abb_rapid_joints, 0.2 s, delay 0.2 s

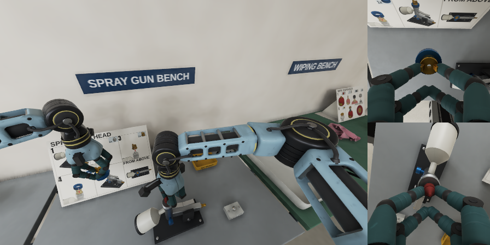R joints 99 16 -96 106 -83 84 -126, 373 21 188, 0 0 -100, 82 58 0, 10, tips 18 -12 130, 19 15 131, -19 3 130, -19 -6 130. L joints 132 62 -123 113 -71 87 -29, 428 267 260, 0 0 -100, 25 -97 0, 18, tips 19 18 130, 19 -17 130, -19 -4 125, -19 5 125. Torso joints 762. Base. Camera 143 -4 633, 84 -6 -54, -7 -100 0
T_ROB_R: MoveAbsJ [98.9,15.5,-96.3,106.0,-83.2,84.0,-125.5], vmax, fine, tool0;
T_ROB_R: g_MoveTo 10.4;
T_ROB_R: Set_thumb [18.0,-12.0,129.8];
T_ROB_R: Set_index [18.6,14.6,130.7];
T_ROB_R: Set_middle [-18.6,3.3,130.0];
T_ROB_R: Set_ring [-18.6,-5.7,129.6];
T_ROB_L: MoveAbsJ [131.6,61.5,-123.1,113.5,-71.1,86.8,-29.4], vmax, fine, tool0;
T_ROB_L: g_MoveTo 18.2;
T_ROB_L: Set_thumb [18.6,17.6,130.2];
T_ROB_L: Set_index [18.6,-16.8,130.0];
T_ROB_L: Set_middle [-18.6,-4.5,125.3];
T_ROB_L: Set_ring [-18.6,4.9,125.4];
Set_torso [761.9];
Set_base [0.0,0.0,0.0];

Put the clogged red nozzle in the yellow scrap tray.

T_ROB_R: MoveAbsJ [97.6,14.2,-95.1,103.8,-84.0,85.2,-153.9], vmax, fine, tool0;
T_ROB_R: g_MoveTo 0.0;
T_ROB_R: Set_thumb [18.2,18.0,110.8];
T_ROB_R: Set_index [18.6,-30.5,93.9];
T_ROB_R: Set_middle [-18.6,-36.6,91.1];
T_ROB_R: Set_ring [-18.6,34.2,92.7];
T_ROB_L: MoveAbsJ [131.7,61.5,-123.1,113.5,-71.1,86.9,-29.3], vmax, fine, tool0;
T_ROB_L: g_MoveTo 3.1;
T_ROB_L: Set_thumb [18.6,-14.8,111.6];
T_ROB_L: Set_index [18.6,27.6,96.7];
T_ROB_L: Set_middle [-18.6,25.1,102.1];
T_ROB_L: Set_ring [-18.6,-25.1,101.2];
Set_base [-0.1,0.0,0.0];
